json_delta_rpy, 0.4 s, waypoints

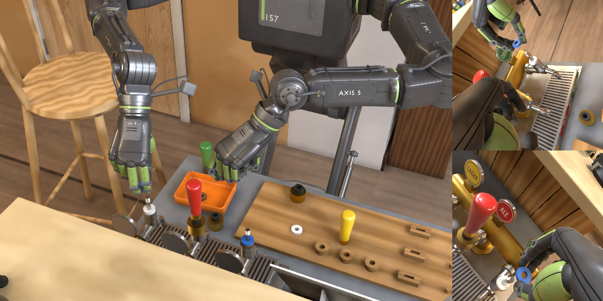R 627 -109 221, 0 0 -100, 94 34 0, 17, tips 16 30 124, 24 62 125, 6 63 126, -11 43 57, -22 41 52. L 527 40 203, -1 0 -100, -74 68 1, 18, tips 17 -24 106, 17 -70 107, 6 -44 74, -10 -40 66, -21 -39 60. Base. Camera 1284 384 985, -69 -33 -65, -42 91 -2

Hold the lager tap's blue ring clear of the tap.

{"right": {"position": {"x": -0.5, "y": 1.2, "z": -22.3}, "grip": 0.03, "thumb": {"thumb_x": -1.0, "thumb_y": 8.0, "thumb_z": -2.0}, "index": {"index_x": -0.9, "index_y": -3.5, "index_z": -0.7}, "middle": {"middle_x": -0.1, "middle_y": -4.6, "middle_z": -1.7}, "ring": {"ring_x": 0.3, "ring_y": -0.2, "ring_z": 0.2}, "little": {"little_x": 0.7, "little_y": -0.3, "little_z": 0.4}}, "left": {"position": {"x": -0.1, "y": 0.1, "z": 0.0}, "grip": 0.19, "thumb": {"thumb_x": 0.4, "thumb_y": 0.1, "thumb_z": 0.6}, "index": {"index_x": 0.5, "index_y": -0.1, "index_z": 0.0}, "middle": {"middle_x": 0.0, "middle_y": 0.0, "middle_z": 0.3}, "ring": {"ring_x": 0.0, "ring_y": 0.0, "ring_z": 0.1}, "little": {"little_x": 0.3, "little_y": 0.0, "little_z": -0.6}}}
